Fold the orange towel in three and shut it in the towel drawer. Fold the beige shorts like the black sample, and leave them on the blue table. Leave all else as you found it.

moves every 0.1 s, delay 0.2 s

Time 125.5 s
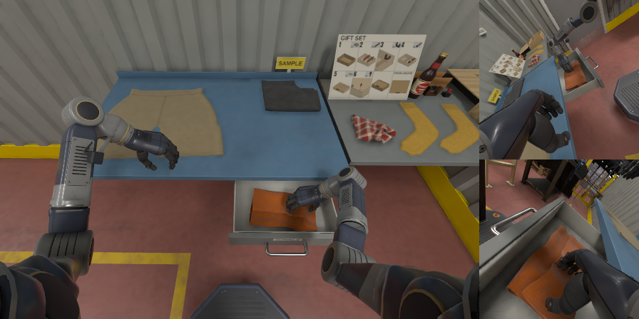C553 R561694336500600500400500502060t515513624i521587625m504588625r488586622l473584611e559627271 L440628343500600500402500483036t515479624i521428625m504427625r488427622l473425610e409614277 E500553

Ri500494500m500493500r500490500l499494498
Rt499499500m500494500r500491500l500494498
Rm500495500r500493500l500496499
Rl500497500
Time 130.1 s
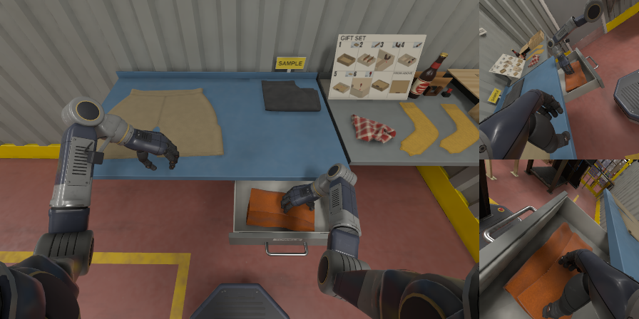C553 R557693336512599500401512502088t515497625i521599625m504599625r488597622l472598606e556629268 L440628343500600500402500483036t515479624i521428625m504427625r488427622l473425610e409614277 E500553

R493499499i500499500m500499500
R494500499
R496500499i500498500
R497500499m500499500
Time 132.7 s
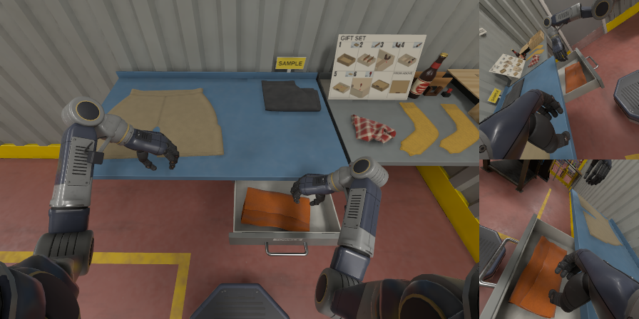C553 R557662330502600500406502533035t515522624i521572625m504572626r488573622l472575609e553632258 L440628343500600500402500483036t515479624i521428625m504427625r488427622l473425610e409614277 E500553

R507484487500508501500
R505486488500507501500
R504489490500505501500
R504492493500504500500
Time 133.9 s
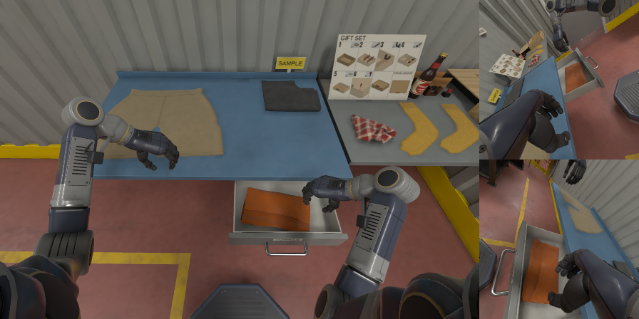C553 R560651321500600500416500554042t515518625i521575626m504575626r488576622l472578609e552633250 L440628343500600500402500483036t515479624i521428625m504427625r488427622l473425610e409614277 E500553

R489504504501510500500
R488505505501512500500
R487506506500514500500
R485507506500515500500
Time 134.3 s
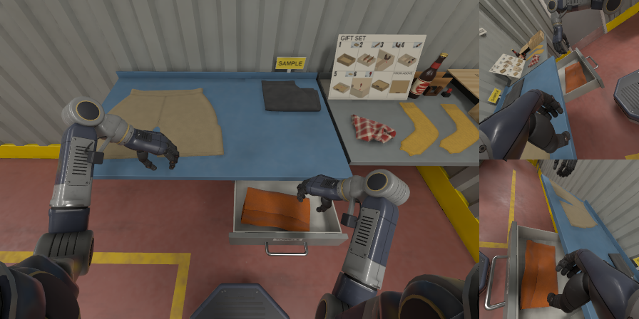C553 R555652323500600500424500565045t515517625i521577626m504577626r488577622l472579609e551633245 L440628343500600500402500483036t515479624i521428625m504427625r488427622l473425610e409614277 E500553

R485508506501515500500
R485510507501516500500
R485512507500517500500
R486513507500518500500
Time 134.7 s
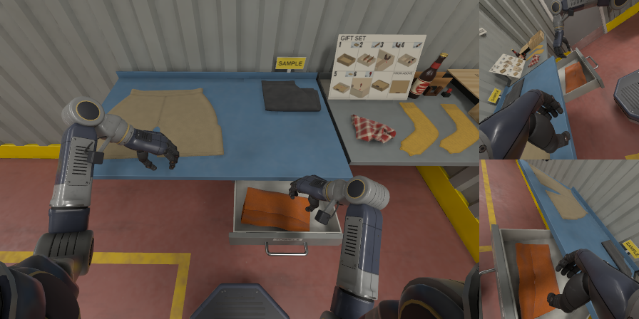C553 R549655326500600500440500580045t515517625i521577626m504577626r488577622l472579609e550633238 L441628343500600500402500483036t515479624i521428625m504427625r488427622l473425610e409614277 E500553

R486514507501518500500
R486515507501518500500
R486515508500517500500
R487516507500515500500
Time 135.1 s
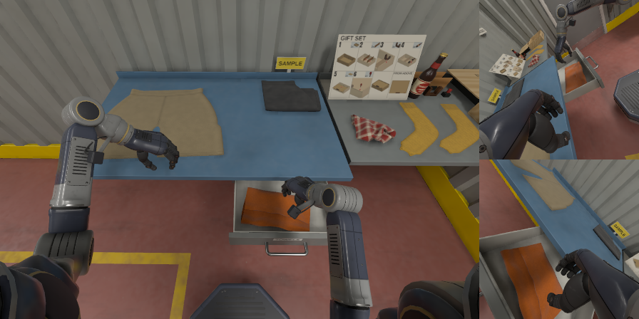C553 R543661330500600500464500593045t515517625i521577626m504577626r488577622l472579609e551632233 L441628343500600500402500483036t515479624i521428625m504427625r488427622l473425610e409614277 E500553

R488516507501514500500
R490518506501513500500
R491519506501511500500
R491520506500510500500
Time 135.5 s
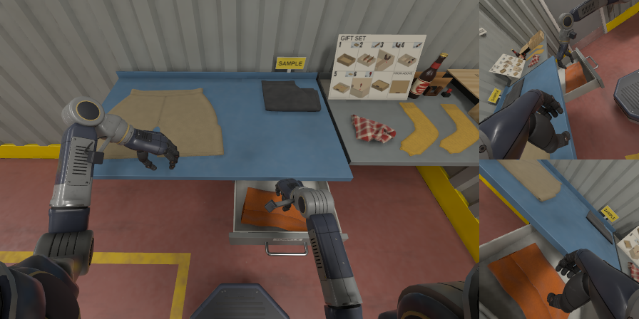C553 R537668333501600500487500599045t515517625i521577626m504577626r488577622l472579609e553632232 L441628343500600500402500483036t515479624i521428625m504427625r488427622l473425610e409614277 E500553

R492520505500510500500
R494519505501509500500
R495518504501508500500
R496515503500507501500
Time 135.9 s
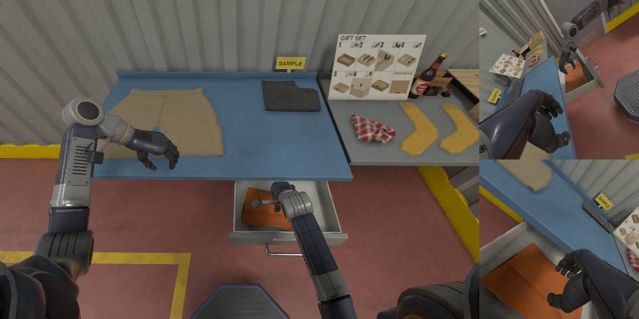C553 R533677336501600500503500600045t515517625i521577626m504577626r488577622l472579609e553632235 L441628343500600500402500483036t515479624i521428625m504427625r488427622l473425610e409614277 E500553

R496513503500506501500
R497511502500505500500
R498508501500504500500
R499504500
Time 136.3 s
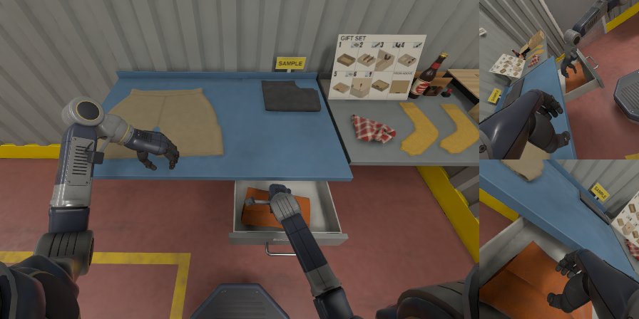C553 R531685338500600500514500599045t515517625i521577626m504577626r488577622l472579609e553633238 L441628343500600500402500483036t515479624i521428625m504427625r488427622l473425610e409614277 E500553

hold
hold
R501501499
R501503499501500500500
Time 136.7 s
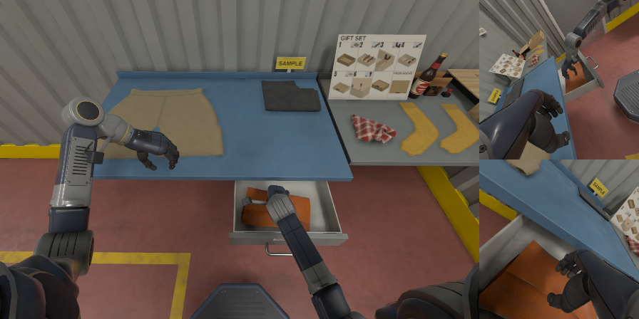C553 R530687339500600500517500598045t515517625i521577626m504577626r488577622l472579609e553633239 L441628343500600500402500483036t515479624i521428625m504427625r488427622l473425610e409614277 E500553

R501506499
R500507499501500500500
R500508499
R500509499502500500500
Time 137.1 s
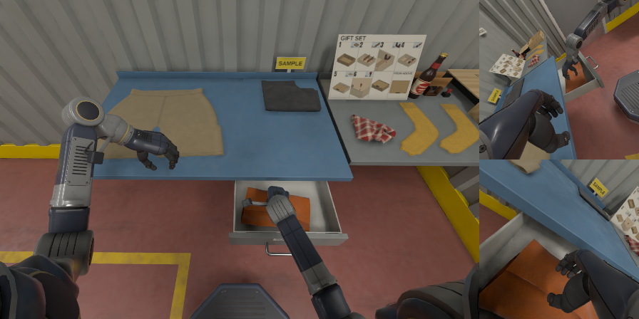C553 R530689339500600501517499598045t515517625i521577626m504577626r488577622l472579609e553633238 L441628343500600500402500483036t515479624i521428625m504427625r488427622l473425610e409614277 E500553

R501509499
R501507499
R501505499501500500500
R500504499
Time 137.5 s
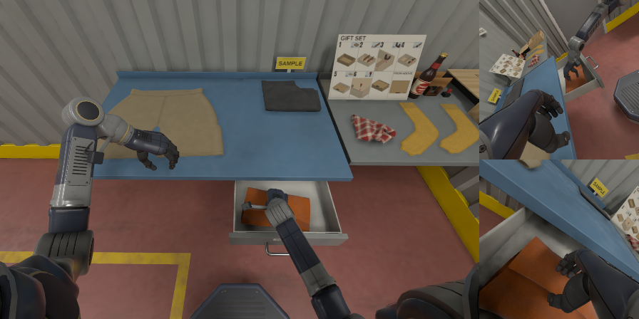C553 R530693339500600503517497598045t515517625i521577626m504577626r488577622l472579609e554633238 L441628343500600500402500483036t515479624i521428625m504427625r488427622l473425610e409614277 E500553

hold
hold
hold
R501500500t500511500i500491500m500491500r500492500l500491500
R501500501t500513500i500487500m500487500r500488500l500487500
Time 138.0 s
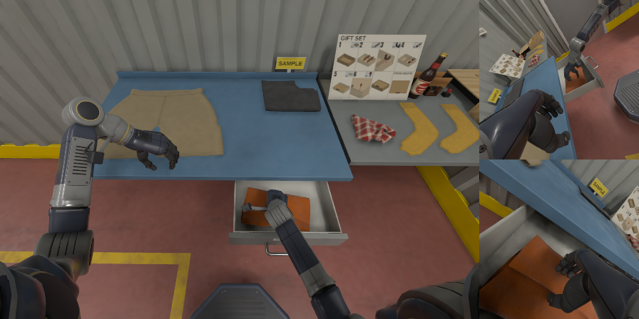C553 R530694339500600504517496598045t515517625i521577626m504577626r488577622l472579609e554633238 L441628343500600500402500483036t515479624i521428625m504427625r488427622l473425610e409614277 E500553

R501500501t500507500i500488500m500488500r500488500
R501501501t500505499r500495500
R501501501t501509498i500495499m500498499r500494500l500495500
R501500501t502523493i499489497m500495498r500495500l500495500
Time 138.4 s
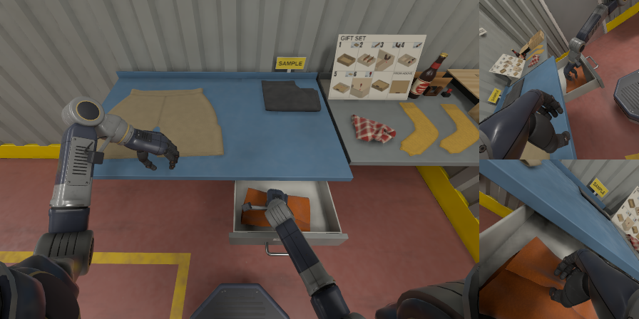C553 R530694340500600504517496598023t515527625i521565626m504565626r488565622l472567609e554633238 L441628343500600500402500483036t515479624i521428625m504427625r488427622l473425610e409614277 E500553

Rt503527490i499487495m501494497r500495500
R501500500t501515495i500491497r500497500l500497500
R501500501t501507498i500494498m500498500r500497500l500498500
Rt500502499i500496499m500500501
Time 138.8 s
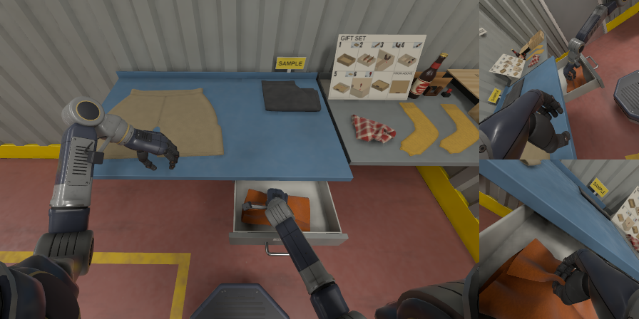C553 R530694340500600503517497598006t516541622i521561625m504561624r488560622l472562609e553633239 L441628343500600500402500483036t515479624i521428625m504427625r488427622l473425610e409614277 E500553

Rt499500500l500499500
R500500500t500499501i500497500r500499500l500499500
Rt500498501i500498500m500501500
Rt500498501i500499500r500499500
